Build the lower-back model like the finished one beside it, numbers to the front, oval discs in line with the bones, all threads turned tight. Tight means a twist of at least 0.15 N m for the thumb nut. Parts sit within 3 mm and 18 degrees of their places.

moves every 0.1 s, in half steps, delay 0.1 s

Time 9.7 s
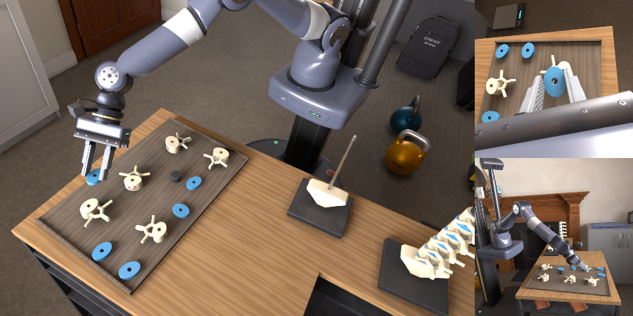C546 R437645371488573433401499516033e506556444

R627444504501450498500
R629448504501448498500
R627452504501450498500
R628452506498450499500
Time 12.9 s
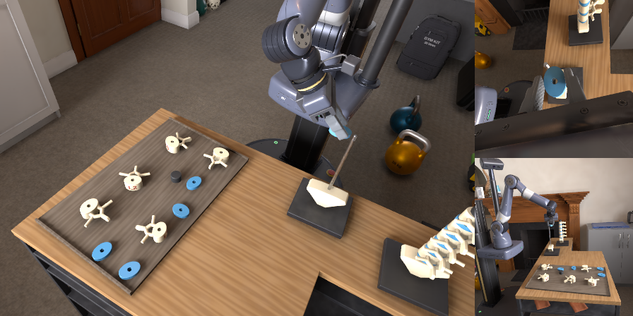C546 R569606378566574486479499402033e561515449

R533500506500512500500
R531500505498510499500
R526500505499508497500
R521500503501508498500
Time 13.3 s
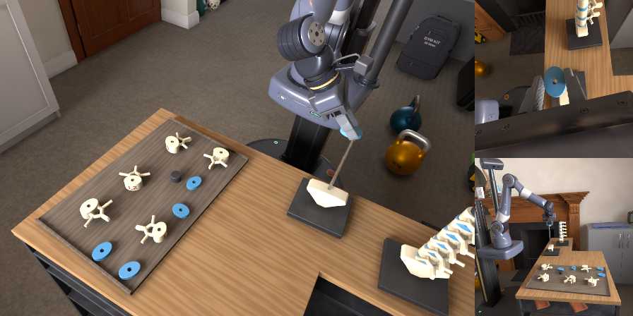C546 R576607379565573480472499404033e564513452

R512500503
R505502502500502500500
R502506501
R499510502
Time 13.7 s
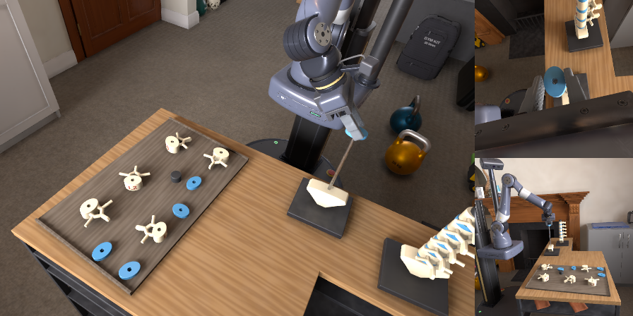C546 R578607379565573479470500405033e565513453

R499514502
R499526502
R499538502
R499556502
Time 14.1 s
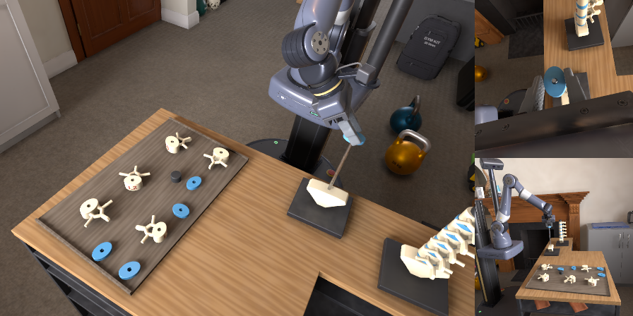C546 R578613379565573479470500405033e563514450

R499572502
R499586502
R499596502
R499598502
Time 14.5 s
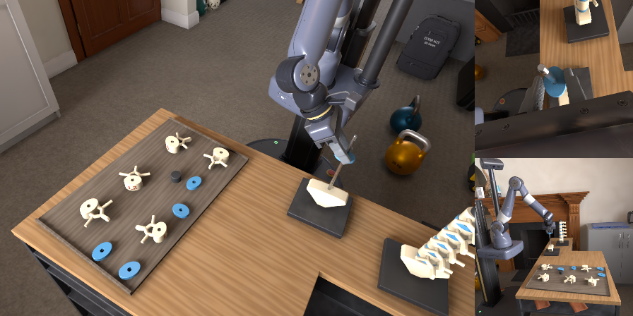C546 R578631379565573479470500405033e559521438

R499596502
R499584502
R499568502
R499544502
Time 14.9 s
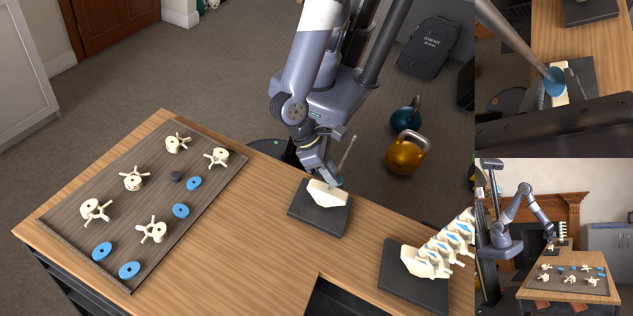C546 R578650379565573479470500405033e554532425

R499530502
R499516502
R499510502
R499506502
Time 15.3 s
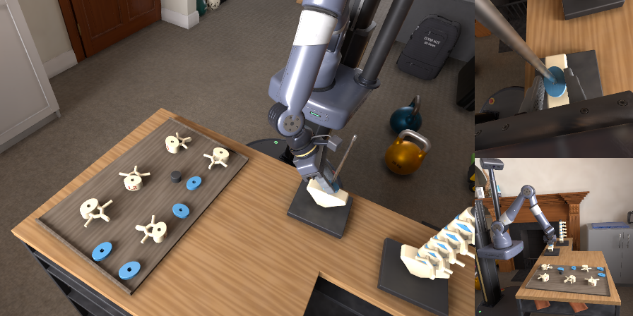C546 R578655379565573479470500405033e552535422

R499504502
hold
hold
hold
R499500502500500500511
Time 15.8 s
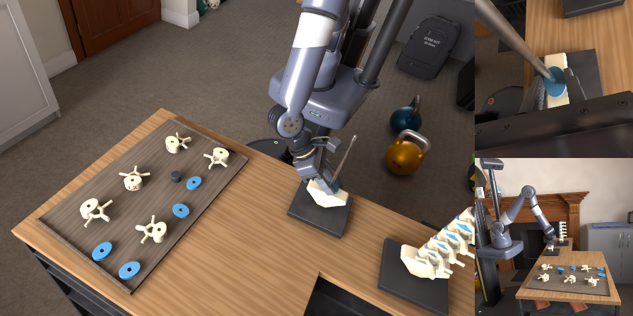C546 R578655379565573479470500405033e552535422

hold
hold
hold
R489488506
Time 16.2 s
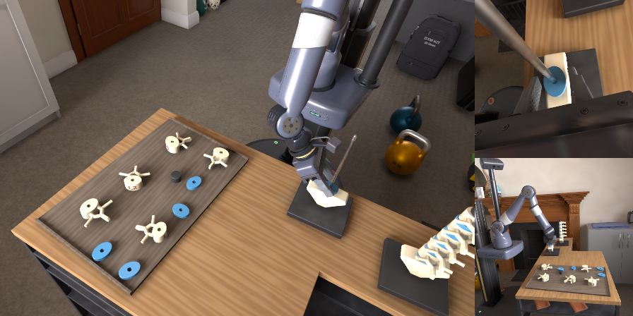C546 R578656379565573479470500405044e552535422

R470470513
R446460524500488500500
R419464536500468500503
R409474543500454500500
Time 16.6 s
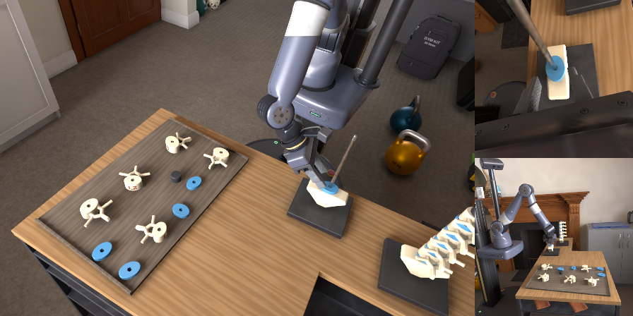C546 R566649384567573486480500402047e547532428

R420484543500446500500
R429488541500442500500
R431492537500442500500
R430494539500442500500
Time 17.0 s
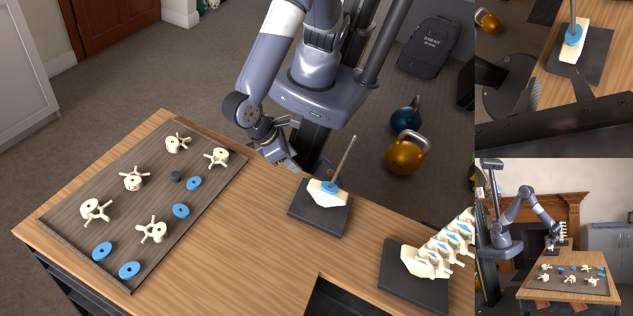C546 R549646392567573514521500402047e539537427

R428494538500440500500
R427496538500440500500
R427496538500440500500
R427496538500442500500
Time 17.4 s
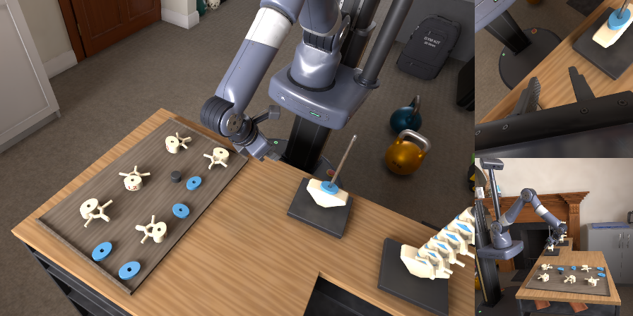C546 R533645400554573541561500420047e536542425

R427498536500442500500
R423500536500440500500
R424498534499440502500
R422498533499440502500
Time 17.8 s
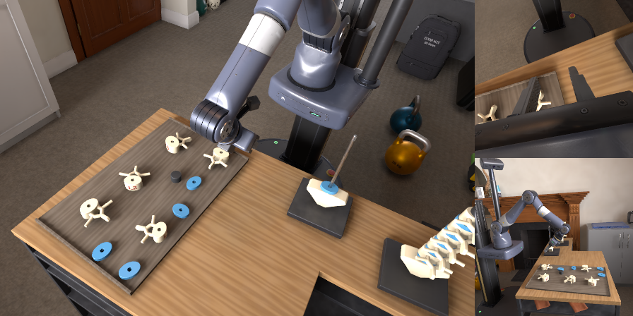C546 R516644408532573560588500453047e534544423

R425498532500440500500
R423500532502440501500
R422500529500440500500
R422502529500440500500
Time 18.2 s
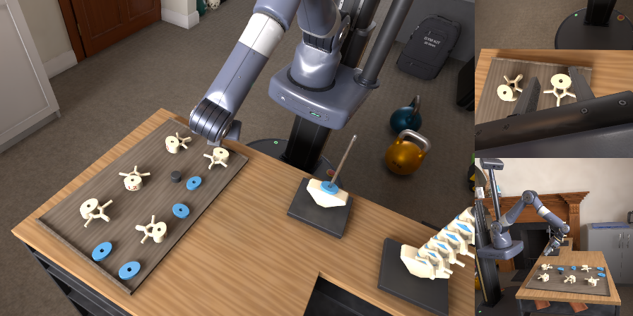C546 R499644414503573568600500495047e534544424

R422502529499440502500
R420502528499440502500
R414504528500442500500
R409510532500450500500
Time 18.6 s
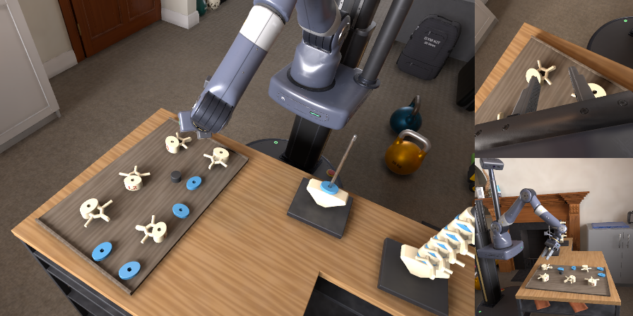C546 R481645420474573564593500538047e533541428

R411516533498466499500
R431520527498480499500
R466522513
R492514503
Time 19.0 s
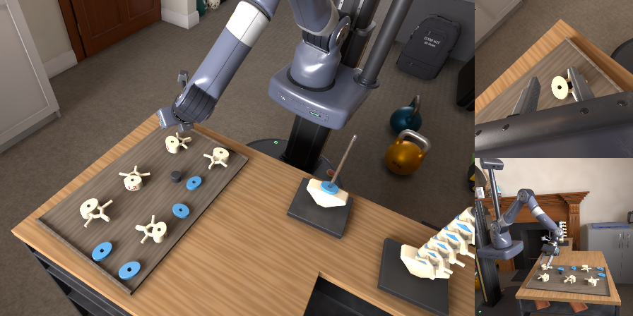C546 R467649426464573558585499553047e527542431

R500506500499500502500
hold
hold
hold
hold
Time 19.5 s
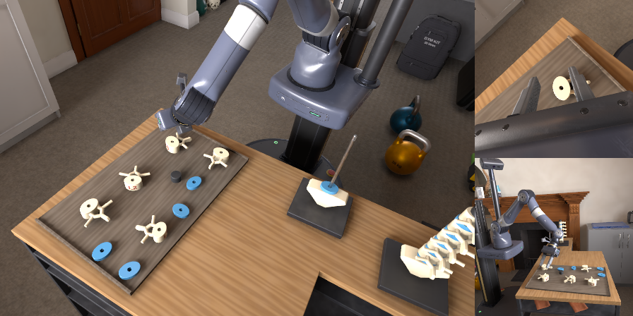C546 R467649426464573558585500553047e527543431

hold
R502498501
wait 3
R503518503
R504538502
R502552501
R500558500
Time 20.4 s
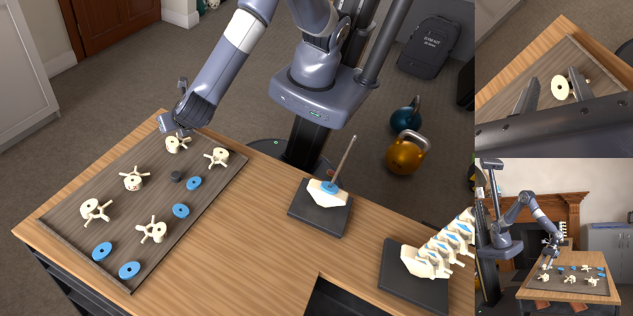C546 R467655426464573558585500553047e525547428

R501552503
R501542503
R501526503
R501514503
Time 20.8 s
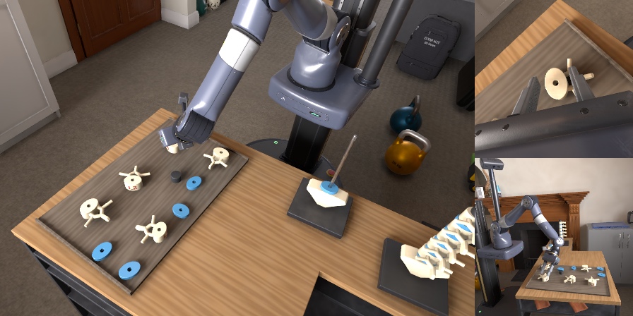C546 R467666426464573558585500553047e522554426

hold
R500500500
R500498500
hold
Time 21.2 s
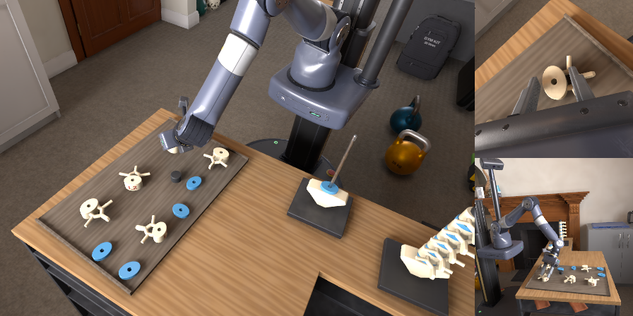C546 R467667426464573558585500553047e522555425

R502498501500500500460
R502498501500500500460
R501498503500500500460
hold
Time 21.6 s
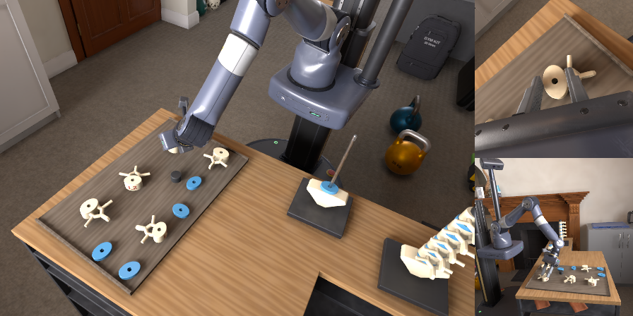C546 R467667425464573558585500553036e522555425

R499494502
R503466499
R510432498500504500500
R529406493500516500500
